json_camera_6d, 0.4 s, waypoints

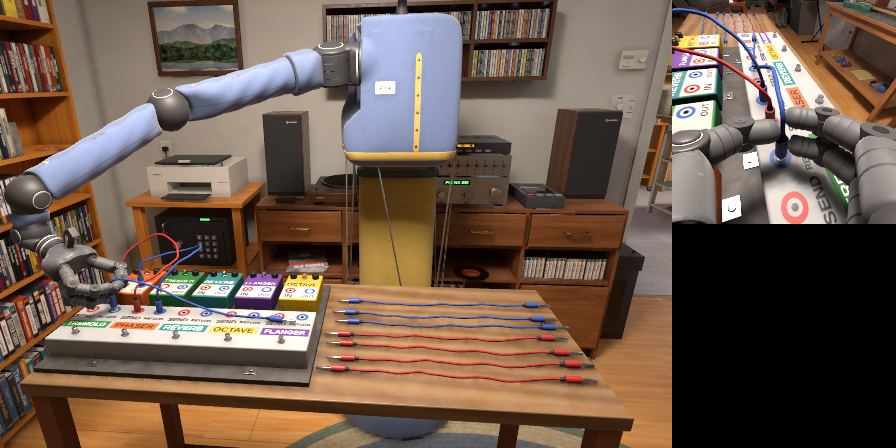R -496 152 903, 84 50 -20, -39 31 -87, 5, tips 0 -15 159, 15 10 160, -15 15 160. Base. Camera 537, -1 -95 -33
{"arm": {"position": [-0.496, 0.152, 0.903], "rotation": [0.370, -0.810, -0.456, -0.393, 0.308, -0.866], "gripper": 0.005, "thumb": [0.000, -0.015, 0.159], "index": [0.015, 0.010, 0.160], "middle": [-0.015, 0.015, 0.160]}, "base": [0.000, 0.000, 0.000]}

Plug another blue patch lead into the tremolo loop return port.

{"arm": {"position": [-0.496, 0.153, 0.903], "rotation": [0.370, -0.810, -0.455, -0.393, 0.307, -0.867], "gripper": 0.001, "thumb": [0.000, -0.013, 0.158], "index": [0.015, 0.006, 0.159], "middle": [-0.015, 0.013, 0.159]}, "base": [0.000, 0.000, 0.000]}
